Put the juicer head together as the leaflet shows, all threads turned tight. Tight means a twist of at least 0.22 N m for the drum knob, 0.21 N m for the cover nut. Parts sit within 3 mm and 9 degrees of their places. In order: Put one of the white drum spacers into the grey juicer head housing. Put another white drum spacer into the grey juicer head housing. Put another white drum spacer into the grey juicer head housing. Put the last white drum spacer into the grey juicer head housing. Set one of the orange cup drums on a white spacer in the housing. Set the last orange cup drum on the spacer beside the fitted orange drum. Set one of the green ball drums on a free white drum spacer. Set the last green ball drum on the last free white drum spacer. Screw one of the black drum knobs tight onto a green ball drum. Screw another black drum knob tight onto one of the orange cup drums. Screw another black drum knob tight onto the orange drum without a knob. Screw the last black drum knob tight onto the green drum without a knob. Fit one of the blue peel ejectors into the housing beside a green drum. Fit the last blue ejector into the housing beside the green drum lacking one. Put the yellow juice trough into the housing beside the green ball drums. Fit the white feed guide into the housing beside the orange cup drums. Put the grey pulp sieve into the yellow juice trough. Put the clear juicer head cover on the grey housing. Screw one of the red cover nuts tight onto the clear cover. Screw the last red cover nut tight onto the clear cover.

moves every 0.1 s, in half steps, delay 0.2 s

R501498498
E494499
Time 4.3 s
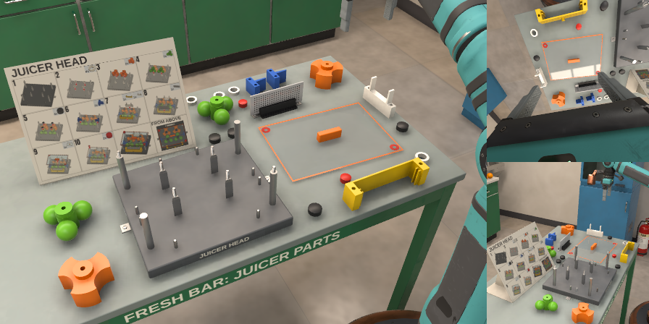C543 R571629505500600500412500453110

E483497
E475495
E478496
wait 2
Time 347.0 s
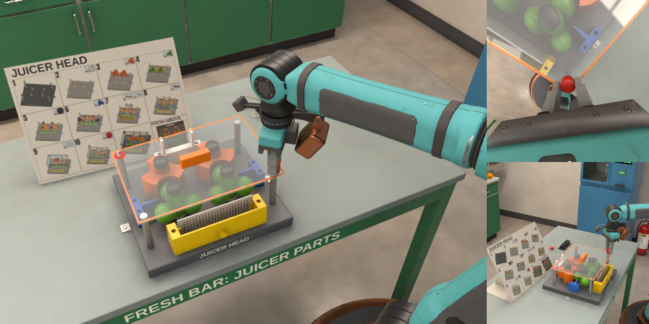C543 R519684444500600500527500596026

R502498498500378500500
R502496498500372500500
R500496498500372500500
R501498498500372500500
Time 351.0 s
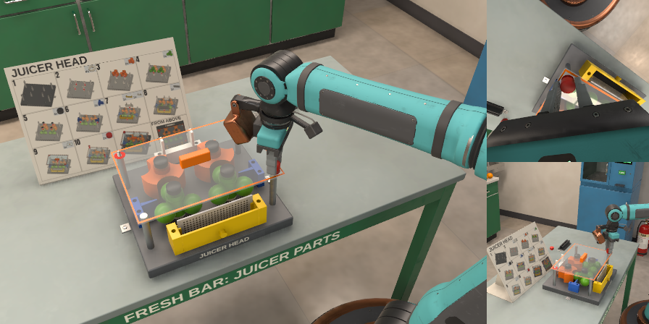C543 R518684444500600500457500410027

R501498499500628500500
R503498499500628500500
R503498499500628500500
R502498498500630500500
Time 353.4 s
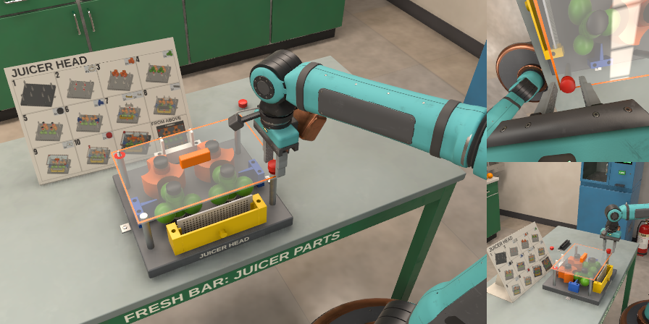C543 R519684445500600499445501584043

R502498499500370500500
R502498499500370500500
R502500498500372502500
R502498498502372502500
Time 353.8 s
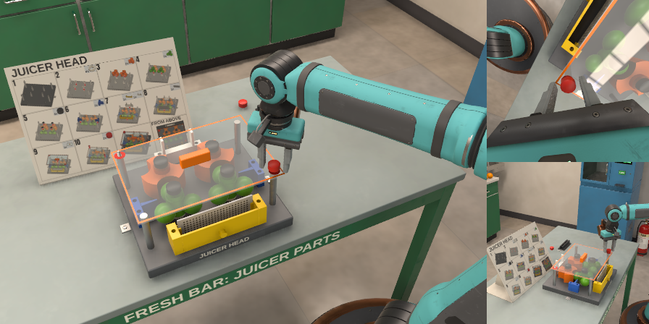C543 R519684445500600499402500518043

R500498498501372502500
R501498498500372500500
R501498498500372500500
R501498499500372500500
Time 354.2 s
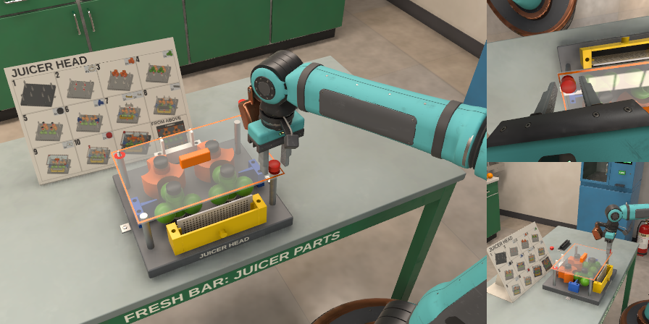C543 R519684445500600500420500441043

R502498499501370502500
R501498497500370500500
R502498498500372500500
R500498498500372500500
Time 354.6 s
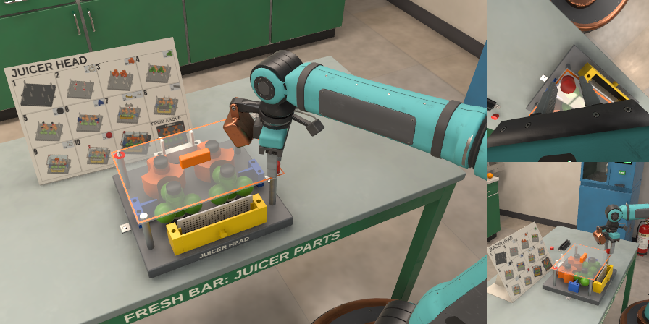C543 R519684445500600500488500401043

R501498498500372500500
R501498498500372500500
R501498498500372500500
R502498499498372501500
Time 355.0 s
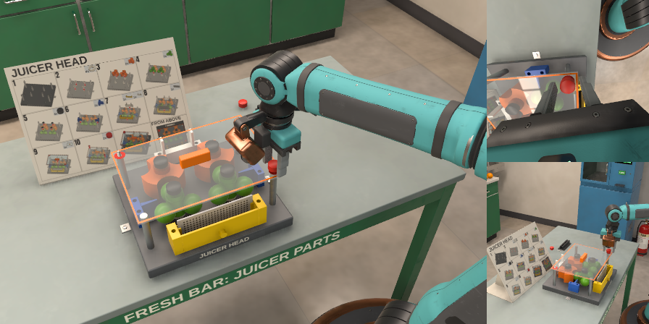C543 R519684444500600500564500423043

R502498499500370500500
R502498499500372500476
R500498498500428500500
R500498498500516500500
